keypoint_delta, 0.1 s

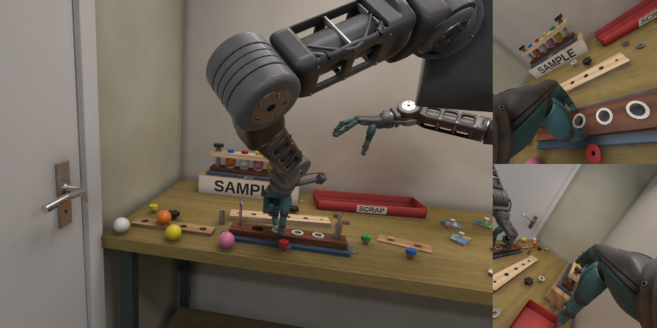R 376 166 1176, -50 87 0, -87 -50 2, 96, tips 15 -12 123, 21 106 124, 4 106 125, -13 107 122. L 107 357 861, 0 100 -1, 17 -1 -99, 25, tips 15 -18 124, 15 -75 125, 7 -42 70, -10 -42 61. Base. Camera 1263, 1 22 98, 100 -6 0

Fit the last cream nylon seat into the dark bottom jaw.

L500499500499500504501500496t500500500i500500500m499499503r500501505 B500500500
